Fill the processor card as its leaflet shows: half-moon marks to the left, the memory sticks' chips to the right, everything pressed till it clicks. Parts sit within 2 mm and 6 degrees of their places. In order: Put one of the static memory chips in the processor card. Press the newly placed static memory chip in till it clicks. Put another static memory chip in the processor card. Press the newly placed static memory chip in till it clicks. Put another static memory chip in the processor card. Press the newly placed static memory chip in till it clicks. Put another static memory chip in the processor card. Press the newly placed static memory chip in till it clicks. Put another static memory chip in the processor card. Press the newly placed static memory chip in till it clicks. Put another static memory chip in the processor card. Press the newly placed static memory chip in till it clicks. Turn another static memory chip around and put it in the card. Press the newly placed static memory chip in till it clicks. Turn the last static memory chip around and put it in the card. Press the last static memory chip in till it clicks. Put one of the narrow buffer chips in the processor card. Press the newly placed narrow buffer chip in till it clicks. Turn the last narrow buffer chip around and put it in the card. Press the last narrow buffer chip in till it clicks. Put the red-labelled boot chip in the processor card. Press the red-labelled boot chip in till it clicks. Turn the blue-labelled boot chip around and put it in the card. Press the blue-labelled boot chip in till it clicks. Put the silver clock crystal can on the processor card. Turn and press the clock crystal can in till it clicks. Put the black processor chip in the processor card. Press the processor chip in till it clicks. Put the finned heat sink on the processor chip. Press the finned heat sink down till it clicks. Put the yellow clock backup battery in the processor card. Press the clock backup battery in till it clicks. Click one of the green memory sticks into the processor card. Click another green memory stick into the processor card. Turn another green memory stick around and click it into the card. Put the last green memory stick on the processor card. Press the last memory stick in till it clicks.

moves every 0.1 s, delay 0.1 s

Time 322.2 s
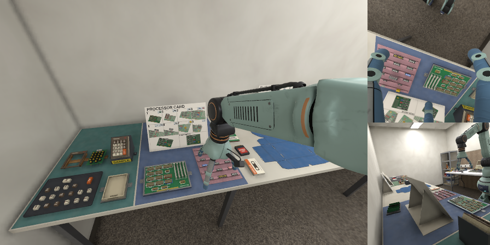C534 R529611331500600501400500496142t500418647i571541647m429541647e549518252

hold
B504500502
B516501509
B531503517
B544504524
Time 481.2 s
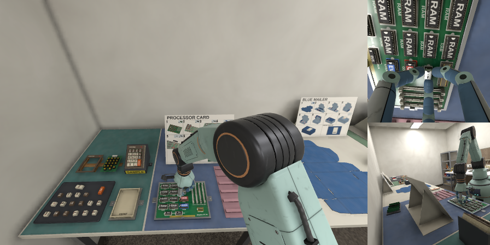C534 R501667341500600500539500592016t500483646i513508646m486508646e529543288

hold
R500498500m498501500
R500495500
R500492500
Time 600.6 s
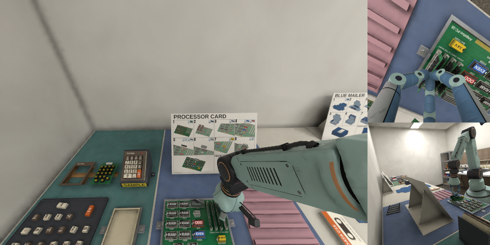C534 R538638305505600502400506496000t500492645i505505646m495506644e552517243

R499501500
R499502500499501500500
R500502500
R500503500
R500505499
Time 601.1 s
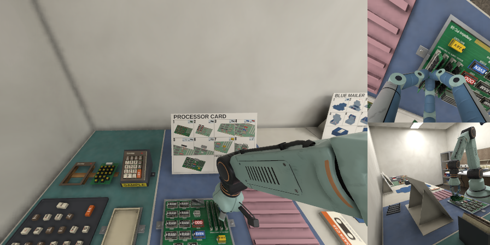C534 R537639305506600501400506497000t500492645i505505646m495506644e552517244

R500505500
R500505501
R500504501
hold
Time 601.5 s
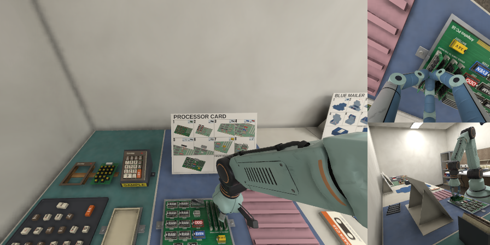C534 R537641305506600501400506497000t500492645i505505646m495506644e551517245

R500501500
hold
hold
R501503500t500530476i475476474m529481472
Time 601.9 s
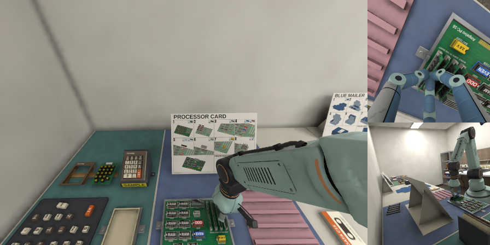C534 R537641305506600501400506497000t500492645i505505646m495506644e551518246

R502505500t500533472i471474468m532479466
R501507500t500534471i470474467m533478465
R500507500
R501509500
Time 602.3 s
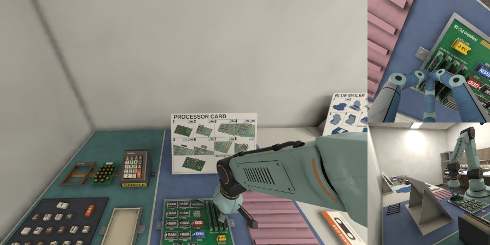C534 R538642306505600501400505497000t500493645i505505646m495506644e551518247

R501511500t500531476i464477459
R501512500
R501513500
Rt500530477i465476460
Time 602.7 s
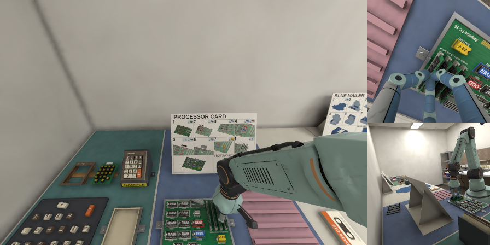C534 R538643306505600501400505497000t500493644i504506645m495506643e551518247

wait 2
R500514500
R500515500
R501516500
R501517500
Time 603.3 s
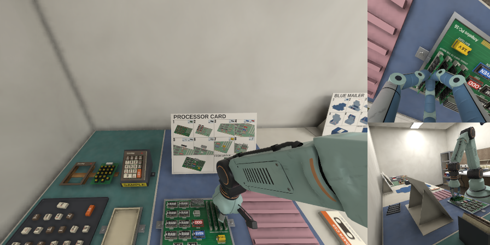C534 R537643306505600502400505497000t500493644i504506645m495506643e551518248

hold
hold
R501510500t500526482i469479468m528480473
R500505500t500518489i477484481m520486484
R500504500t500507497i491494495m508494496
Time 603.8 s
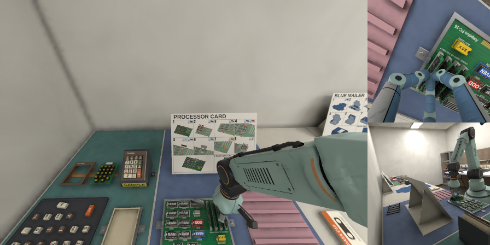C534 R538642306505600501400505497000t500493644i504506645m495506643e551518247

Rt500499500i501500500m499500500
Rt500498500i502501500m499501500
Rt500499499m500500499
R500503500
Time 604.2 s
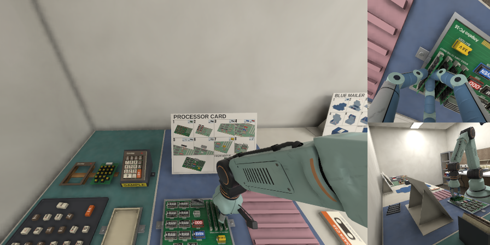C534 R538643305505600501400505497003t500490645i506506646m493507644e551518247

R500502500m501500500
R500497500
R500491500
R500487500500500501500t500502499
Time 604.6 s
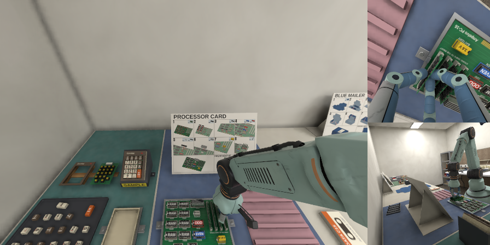C535 R538642305505600501400505497005t500489645i507507646m493507644e551518246

R501487501500500502500t500496499i506503500m496502500
R502490502500500502500t500493500i507503500m494502501
R502493502499499503500t500492501i507502500m492502502
R501497501t500496502i505501501m494501502
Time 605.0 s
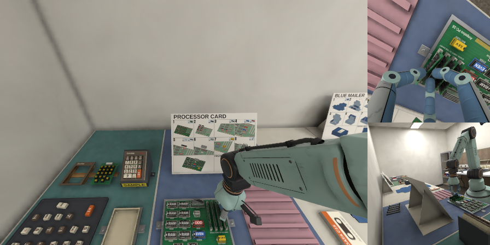C534 R538637306503600501400503497014t500484644i512510646m489509645e552517242

R501499501499500502500t500498502
Ri502500500m498500501
hold
Rm499500500
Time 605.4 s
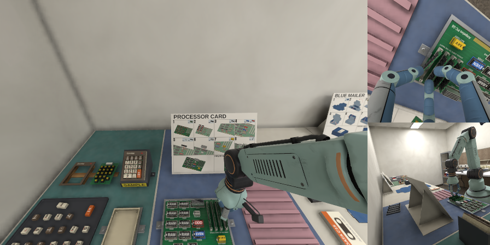C534 R539636306500600500400500497021t500481647i516510646m484509646e552517242

Rm499500500
R500500500500501500500t500499500i501500500m498501500
R501500500500503500500
R502500500500506500500
R503501499500510500500
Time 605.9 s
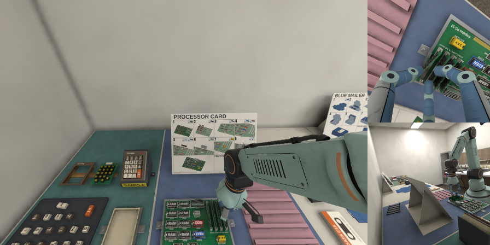C534 R539636306500600500400500500023t500480647i517510646m483510646e552517242

R503501499500512500500
R503500500500512500500
R502500500500509500500
R501500500500505500500
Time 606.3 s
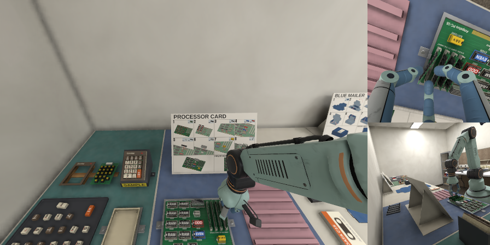C534 R540636306500600500401500517024t500480647i517510646m482510647e552517242

hold
hold
R500504499500499499500
R500509499500498499500
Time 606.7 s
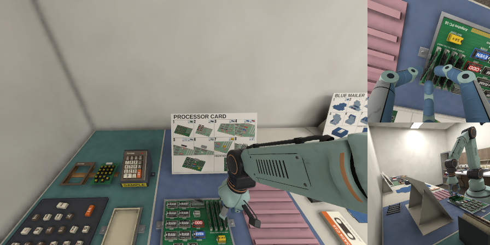C534 R540636306500600500402500519024t500480647i517510646m482510647e552517242

R500511500500498500500
R500510500
R500508500
R500505500
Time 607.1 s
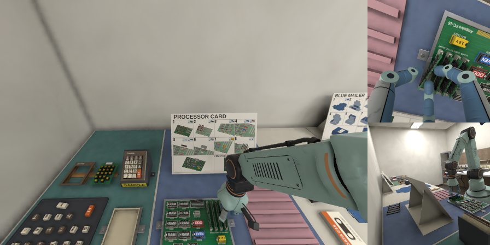C534 R540641306500600500401500517024t500480647i517510646m482510647e552517245

R500503500
hold
hold
Rt500505500i496498500m504498500
hold
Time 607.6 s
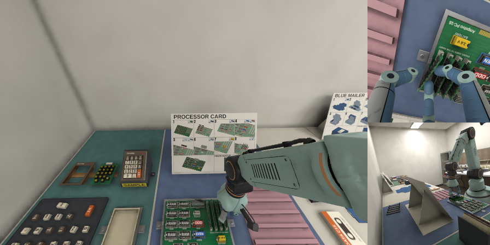C534 R540642306500600500401500517024t500480647i517510646m482510647e551518246

Rt500505500i496498500m504497500
Rt500505500i496498500m504497500
Rt500505500i496498500m504497500
Rt500505500i496497500m505498500
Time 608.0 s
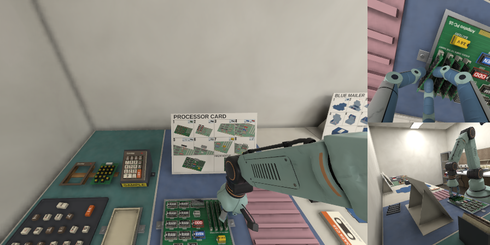C534 R540642306500600500401500517013t500486647i513508646m487507647e551518246

Rt500506500i496497500m505498500
Rt500500499i495497500m501500500
Ri495496499
Ri494495499
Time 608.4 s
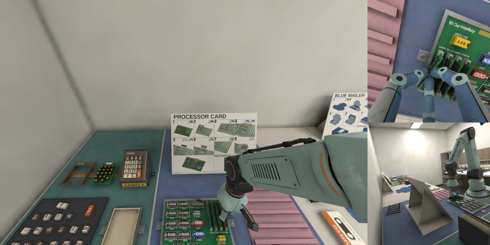C534 R540642306500600500401500517006t500489648i510507648m491506647e551518246

Rt500509497i493495495m508495496
Rt500519491i482488486m520488487
Rt500527484i473483474m529483476
Rt500527482i471481472m529482474
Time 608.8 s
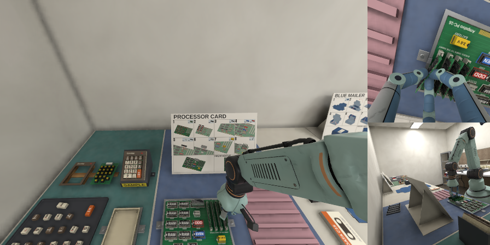C534 R540642306500600500401500517001t500490647i506505646m493505646e551518246

Ri472481473
R500499502
R500498503
R501498504
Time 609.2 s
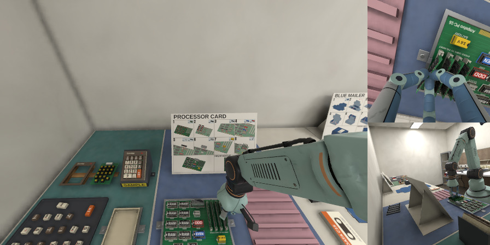C534 R540642306500600500401500517000t500492646i505505646m495505645e551518246

R501498504
hold
hold
hold
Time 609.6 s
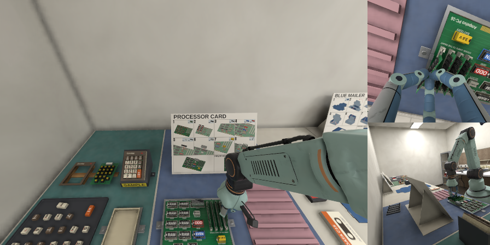C534 R540641307500600500401500517000t500492646i505505646m495505645e551518247

R500497500
R500494500
R500493500
R499493500500499500500
R498496499501496499500
